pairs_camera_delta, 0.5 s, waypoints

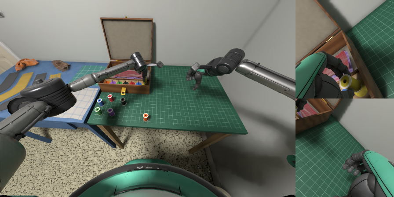R 239 -83 538, 0 61 80, -14 -79 60, 60, tips 15 9 124, 21 84 125, 4 85 126, -13 85 122, -28 87 110. L -23 -138 664, 0 58 81, -4 81 -58, 22, tips 16 -26 124, 24 -64 125, 6 -62 125, -10 -43 56, -22 -42 50. Base. Head 0 48. Camera 548, 0 -61 -79

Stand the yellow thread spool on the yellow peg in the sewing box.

R: position x=+0 y=+0 z=+0 grip=-1 index index_x=+0 index_y=+0 index_z=+0 middle middle_x=+0 middle_y=+0 middle_z=+0 ring ring_x=+0 ring_y=+0 ring_z=+0 | L: position x=+0 y=+3 z=+5 grip=-15 thumb thumb_x=+1 thumb_y=-14 thumb_z=-4 index index_x=-1 index_y=+10 index_z=-3 middle middle_x=+0 middle_y=+5 middle_z=-2 ring ring_x=+0 ring_y=+0 ring_z=+0 little little_x=+1 little_y=+1 little_z=+1
